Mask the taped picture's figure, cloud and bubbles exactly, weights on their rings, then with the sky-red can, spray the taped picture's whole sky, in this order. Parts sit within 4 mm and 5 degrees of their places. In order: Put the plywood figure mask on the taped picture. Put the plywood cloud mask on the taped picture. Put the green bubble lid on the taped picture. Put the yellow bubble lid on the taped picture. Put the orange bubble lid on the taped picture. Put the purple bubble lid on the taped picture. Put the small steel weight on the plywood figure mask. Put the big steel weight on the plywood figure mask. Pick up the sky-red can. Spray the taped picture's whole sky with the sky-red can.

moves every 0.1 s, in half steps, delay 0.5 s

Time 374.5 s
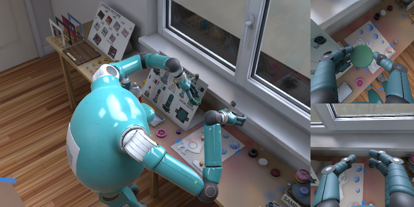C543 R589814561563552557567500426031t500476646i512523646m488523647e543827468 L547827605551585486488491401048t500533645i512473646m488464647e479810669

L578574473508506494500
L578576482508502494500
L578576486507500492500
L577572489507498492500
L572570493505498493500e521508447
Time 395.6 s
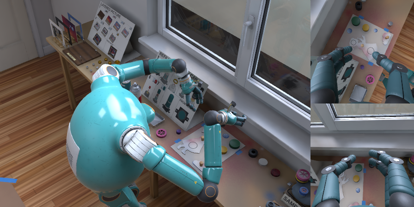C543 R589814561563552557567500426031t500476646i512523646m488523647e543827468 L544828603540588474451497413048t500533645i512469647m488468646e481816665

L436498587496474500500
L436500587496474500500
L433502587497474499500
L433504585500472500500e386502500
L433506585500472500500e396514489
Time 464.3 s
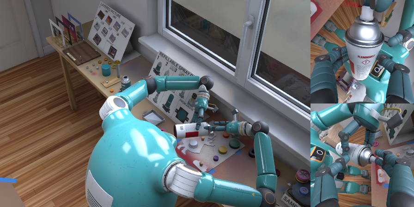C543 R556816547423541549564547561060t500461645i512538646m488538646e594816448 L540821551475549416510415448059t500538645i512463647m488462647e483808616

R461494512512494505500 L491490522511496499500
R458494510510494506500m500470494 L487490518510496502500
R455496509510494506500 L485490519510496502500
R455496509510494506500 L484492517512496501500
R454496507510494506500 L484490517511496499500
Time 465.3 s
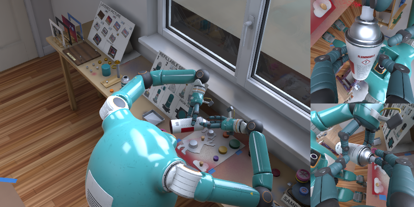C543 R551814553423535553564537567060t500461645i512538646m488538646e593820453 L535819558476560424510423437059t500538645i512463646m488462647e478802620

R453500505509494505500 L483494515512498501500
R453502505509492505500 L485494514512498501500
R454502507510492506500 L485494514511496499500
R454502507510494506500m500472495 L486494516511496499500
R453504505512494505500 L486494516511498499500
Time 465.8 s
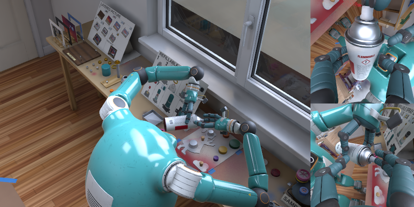C543 R544814556423529556563531571060t500461645i512538646m488537646e591824454 L528818561476567430510430429059t500538645i512463647m488462647e472799623

R453504505512492505500 L487496513511498499500
R453506505509492505500 L487496513511498499500
R454506507509492505500m500472495 L485496514511498499500
R453506505511492504500 L485496514511498499500
R453506505512494505500m500473495 L485498514511498499500
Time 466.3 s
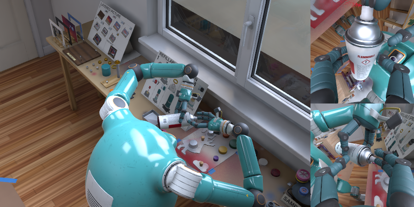C543 R537814559423523559563524573060t500461645i512538646m488537646e588829456 L520818565476573437511437423059t500538645i512463647m488462647e467795625

R453508508510494506500e481522516 L486498516511498499500
R453508508509492505500 L486498516511498499500
R453508508511492504500 L486498516513498498500
R454508507509492505500m500474495 L485498514513498498500
R453510508509492505500 L485498514511498499500
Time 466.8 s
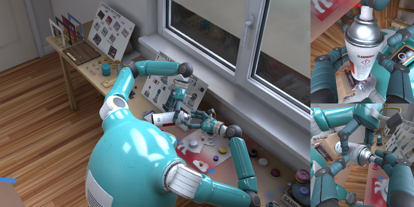C543 R530815562422517561563517576060t500461645i512538646m488537647e584834458 L513818567474579444512445417059t500538645i512463647m488462647e461792627

R453510508509492505500 L486500516511498499500
R453510510509492505500 L486500516510498497500
R457512512510492502500m500475495 L489500519512498496500
R462512514509492500500 L497502521512500496500
R474512515508494498500 L508504525509502496500
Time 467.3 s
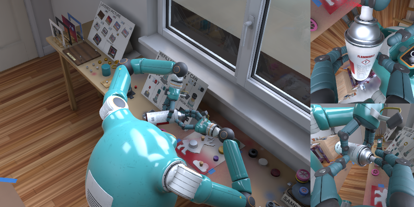C543 R523817565422510562563510577060t500461645i512538646m488537647e580839460 L506819571474584453512454412059t500538645i512463647m488462647e455789628

R486510516508494498500 L520504526507502492500
R498508514504494498500 L530502521505500491500
R507504510501494497500m500475495 L539498516503500492500
R513498503496494497500m500476495 L544494507498500492500
R513496494493494499500 L545492500495500494500
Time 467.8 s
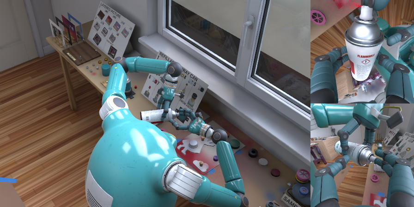C543 R517819569422504563563503578060t500461645i512538646m488537647e575845464 L500821575473588461513463408059t500538645i512463647m488462647e449786628

R512492488491492500500 L544490494493500495500
R510492484488492499500 L542488490491500495500
R510490484488492499500m500477496 L541488489491498495500
R507492483487492502500 L539488489491498495500
R507492483488492504500 L539488489489498496500
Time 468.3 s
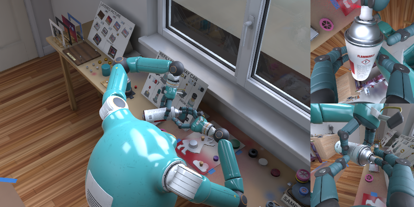C543 R522820572424505564564498576060t500461645i512538646m488537646e575844466 L505823579476590464510465407059t500538645i512463647m488462647e451787628

R508492485487494502500 L539488489488498495500
R508492485489492501500 L539490489488498495500
R508492485489492501500 L539490489489498496500
R508492485487492502500 L539490489489498496500
R510492484487494502500 L539490489489498496500
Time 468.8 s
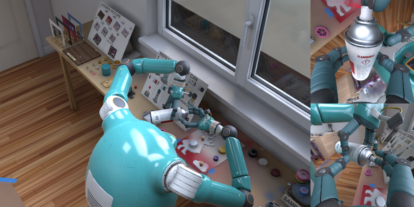C543 R529818569424511564564503576060t500461645i512538646m488538646e580839463 L513821576478587457509458410059t500538645i512463647m488462647e458789627

R509494487487494502500 L538492492489498496500
R509496487488492504500 L538492492489498496500
R509496487488492504500 L538492492489498496500
R511494486487494502500 L538494492489498496500
R511494486487494502500 L540494491489498496500
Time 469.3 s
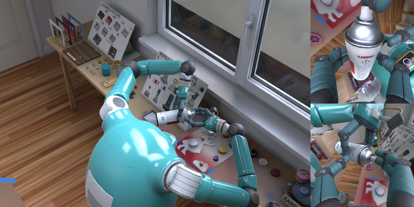C543 R536816566424518562564510576060t500461645i512538646m488538646e585833461 L520820573479583448508448415059t500538645i512463647m488462647e464792626

R510496488488494504500 L538494492489498496500
R510498488488494504500 L538496492489496496500
R509496487487494502500 L538496490487496497500
R511496486486492503500 L538496490487498497500
R512498488487494504500 L538496492490498498500
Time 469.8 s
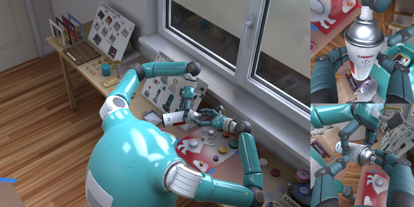C543 R543815563424525560565517574060t500461645i512538646m488538646e588828459 L527820570479577440507440420059t500539645i512463647m488462647e470795624

R512500488488494504500m500476496 L538498492490496498500
R511498486488494504500 L538498490487496497500
R512500488488494504500 L538498492487498497500
R510500488488494504500 L538500492490498498500
R511500486488494504500 L538500490490496498500
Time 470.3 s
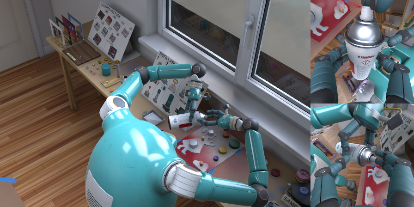C543 R550814561424532557565524572060t500461645i512538646m488538646e591822458 L534820566480571432507432427059t500538645i512463647m488462647e476798622

R511500486488494504500 L538500490490496498500
R512502488488496504500 L538502492490496498500
R513502489490494503500 L541502493490498498500
R517502494492494502500m500475496 L543502497492496497500
R517502498494494501500 L544502503494496496500
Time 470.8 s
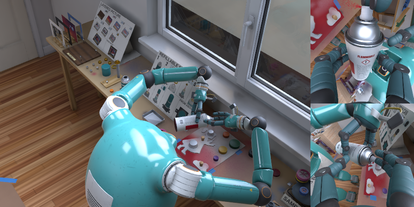C543 R558814558424537554565531570060t500461645i512538646m488538647e593818457 L541820563480564426506425434059t500538645i512463647m488462647e482801619

R512502501496494500500 L538502508497496495500
R504500504498494501500 L531500509
hold
Rm500474495
R484500499 L511496504
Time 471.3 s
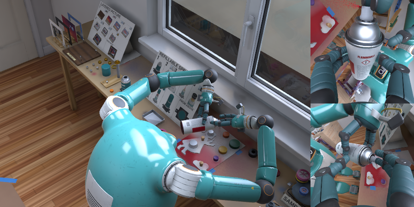C543 R565815556425543550565536567061t500461645i512538646m488539647e595814457 L549822560481558421505420440059t500538645i512463647m488462647e488804615

hold
L512496505499496498500
R488500504502494504500m500473495 L513496509501496497500
R488500508504494503500 L516496514503496496500
R486498512505494502500 L514494520507496496500
R481498516507492501500 L509492522509496496500
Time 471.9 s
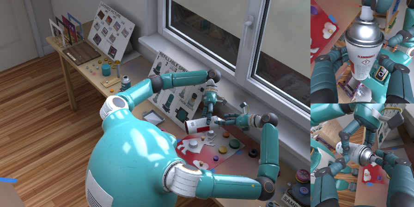C543 R570816557426545549566535567061t500461645i512538646m488539647e595812459 L554822561483558420504419441059t500538645i512463647m488462647e491804613

R470498515510492502500 L498492523510496497500
R461500512511494504500e494512505 L488492521511496499500
R455500509511494504500 L484490517511496499500
R455500509509494505500m500472494 L483490515511496499500
R455504509510494506500 L483492515511496499500
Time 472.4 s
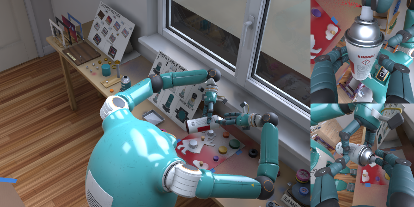C543 R570816558426545550566533568061t500461645i512538646m488539647e595813461 L555823563484560421503421439059t500538645i512463647m488462647e491803613

R455502509510494506500 L484490517511496499500
R454502507510494506500 L484490517511498499500
R454504507509494505500 L483492515512498501500
R454504507509494505500 L483492515512498501500
R454504507512492505500m500473495 L483492515511498499500
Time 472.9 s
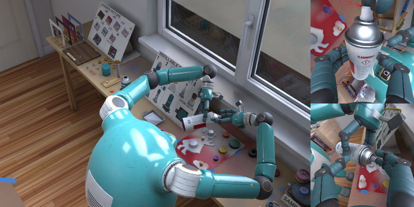C543 R565815562426541554566525571060t500461645i512538646m488539647e594815462 L549822567485567427502427432059t500538645i512463647m488462647e486800616

R454504507512492505500 L483492515511496499500
R454506507509494505500 L483492515511496499500
R454506507509494505500 L484492517511498499500
R454508507509492505500 L483494515511498499500
R453508508509492505500 L483496515511498499500
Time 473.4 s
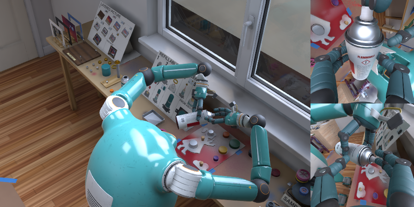C543 R558815565426535558566518573060t500461645i512538646m488538646e592820462 L542821571484574435503434425059t500538645i512463647m488462647e480797620

R453508508511494504500 L483494515511498499500
R454510507512494505500 L483494515511498499500
R454510507510492506500 L485496514511498499500
R455510509509492505500 L485496514511498499500
R453510510509492505500m500474496 L484496517513498498500
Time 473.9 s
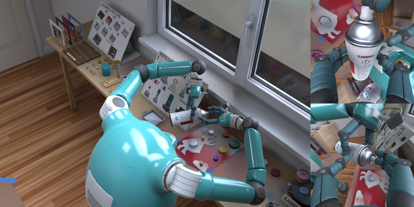C543 R551816568426528561566511575060t500461645i512538646m488538646e589825463 L535821574484580442504442419059t500538645i512463647m488462647e474795623

R453512510509492505500 L484496517510498497500
R453512508508492503500 L485498514510498497500
R453514510508494503500 L485498514511500499500
R453512510509494505500 L484498517511500499500e480482505
R453514510509492505500 L484498517510500497500
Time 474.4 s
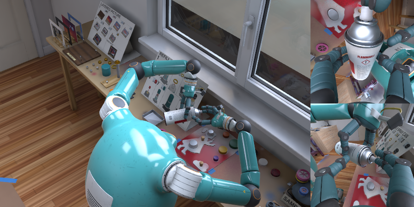C543 R544817571426521564566504575060t500461645i512538646m488538646e585831464 L528822577483585450505450413059t500538645i512463647m488462647e468792625

R453514512508492503500 L486498516510498497500
R453514512508492503500 L486498516511498499500
R455514513508492503500 L487498518510500497500
R459516516510492502500 L490500521512500496500
R464516518510492502500 L496500524512500496500
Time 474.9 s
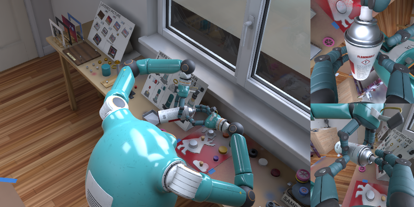C543 R537820574426514566566497575060t500461645i512538646m488538646e581837466 L520824581482589459505459409059t500538645i512463647m488462647e462790627

R475516521507494501500m500475496 L508502525509500496500
R486516522505494497500 L520502526507502492500
R500512518503494496500 L531500522505502491500
R508506512500494496500 L541498515503502492500
R513502503496494497500 L546494506498502492500
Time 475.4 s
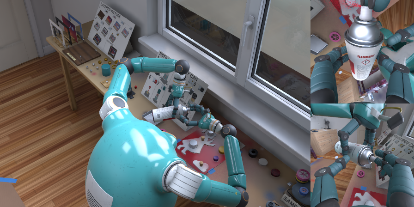C543 R530822578426508566566490575060t500461645i512538646m488537646e575842469 L514826586482593467505468405059t500538645i512463647m488462647e455787628

R513498496493494499500 L546490497494502492500
R510496488491494500500m500476496 L542486490492500493500
R508492485488494499500 L540484487493500495500
R509492482487492500500e525474497 L539484485491500495500
R509492482487492502500 L539484485491500495500
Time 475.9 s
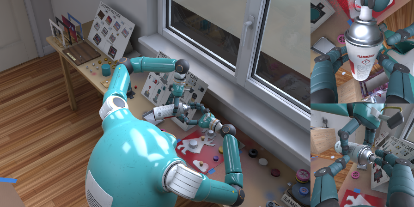C543 R533825583427506568566484573060t500461645i512538646m488537647e573843473 L516828591484595473503473404059t500538645i512463647m488462647e456788628

R509494482487492502500 L539484485491500495500
R507492483488492499500 L539484485490500494500
R507492483488492499500 L538486486488500495500
R508494485487494502500 L539486488489498496500
R508494485487494502500 L539486488489498496500
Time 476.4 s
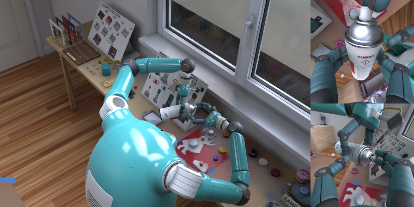C543 R540823581428513568567488574060t500461645i512538646m488538647e578838471 L524827589486593466502466406059t500538645i512463647m488462647e462790626

R510494484487492502500 L539486488489498496500
R510494484487492502500m500477496 L539486488488498495500
R509494487487494502500 L539488489488498495500
R509494487487494502500 L539488489489498496500
R511496486487492502500 L539488489489498496500
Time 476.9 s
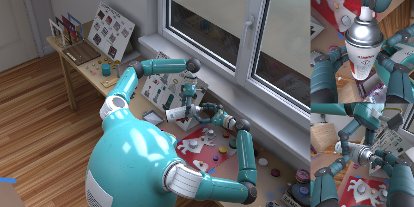C543 R547820577428520566567494574060t500461645i512538646m488538647e584832468 L532825585487590458501458409059t500538645i512463647m488462647e469791625

R511496486486492503500 L539488488489498496500
R509496487486494503500 L539490488489498496500
R509496487487494502500 L538490490489498496500
R509498487488494504500m500476496 L538490490489498496500
R512498488488494504500 L538492492489498496500
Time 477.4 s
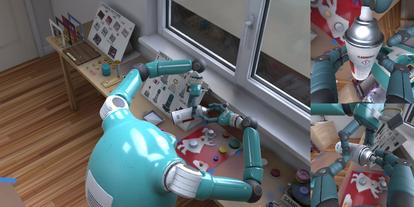C543 R554818574428527564567501575060t500461645i512538646m488538647e587827467 L539824581488585449500449414059t500538645i512463647m488462647e475794623

R512498488487494502500 L539492489487498497500
R512498488486494503500 L539492489487496497500
R512498488487494504500 L538492490489496496500
R512498488488494504500 L538494492489498496500
R512500488487494502500 L538494492487498497500
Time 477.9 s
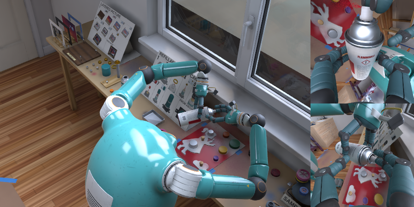C543 R561817571428533561566508574060t500461645i512538646m488539647e590821466 L546823577489580441500441419059t500538645i512463647m488462647e481796620

R512500488486494503500 L538496490488498499500
R512500488487494504500m500475495 L539496489488496499500
R512502488488494504500 L540496491490496498500
R513502489488494504500 L541498493489496496500
R517502494490494503500m500474495 L541498497491496495500
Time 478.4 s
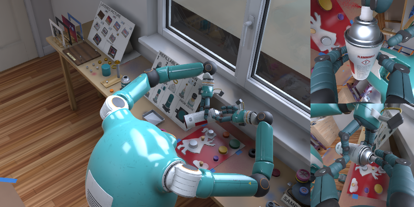C543 R569816568428539557567515573061t500461645i512538646m488539647e593816466 L554823574489574433499433426059t500539645i512463647m488462647e487798616

R518504500492494502500 L544500503494496496500
R513504505496494500500m500473495 L539498507498496496500
R504504504 L531498509500496496500
R495502503498494501500 L520496508
Rm500472495
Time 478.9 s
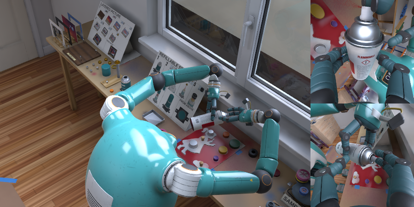C543 R576816566428545553567522571061t500461645i512538646m488540647e594811467 L561824571490567426499426433059t500538645i512463647m488462647e494800611

hold
Rm500472494
L512494505
R487502502502494504500 L513494509501496497500
R488504508504494503500m500471494 L516494514503496496500
